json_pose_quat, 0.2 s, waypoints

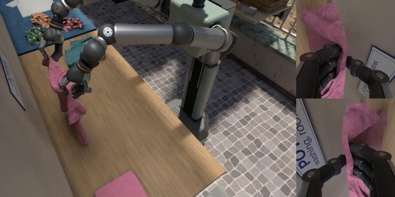R 859 -155 1258, 59 24 -77, -79 0 -61, 0, tips 0 -5 142, 23 11 147, 0 11 146, -23 11 147. L 859 111 1258, 60 -21 -78, 79 -1 61, 0, tips 0 5 142, 23 -11 147, 0 -11 145, -23 -11 146. Base. Camera 890 767 1898, -35 -53 -77, -83 55 -1
{"right": {"position": [0.859, -0.155, 1.258], "rotation": [0.308, -0.692, 0.637, -0.144], "gripper": 0.000, "thumb": [0.000, -0.005, 0.142], "index": [0.023, 0.011, 0.147], "middle": [0.000, 0.011, 0.146], "ring": [-0.023, 0.011, 0.147]}, "left": {"position": [0.859, 0.111, 1.258], "rotation": [0.295, 0.693, 0.639, 0.158], "gripper": 0.000, "thumb": [0.000, 0.005, 0.142], "index": [0.023, -0.011, 0.147], "middle": [0.000, -0.011, 0.145], "ring": [-0.023, -0.011, 0.146]}, "base": [0.000, 0.000, 0.000]}

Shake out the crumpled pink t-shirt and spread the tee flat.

{"right": {"position": [0.858, -0.155, 1.260], "rotation": [0.310, -0.691, 0.637, -0.146], "thumb": [0.000, 0.004, 0.137], "middle": [0.000, -0.004, 0.139], "ring": [-0.023, 0.011, 0.146]}, "left": {"position": [0.858, 0.110, 1.260], "rotation": [0.296, 0.692, 0.639, 0.160], "thumb": [0.000, -0.004, 0.137], "middle": [0.000, 0.003, 0.139], "ring": [-0.023, -0.012, 0.147]}, "base": [0.000, 0.001, 0.000]}
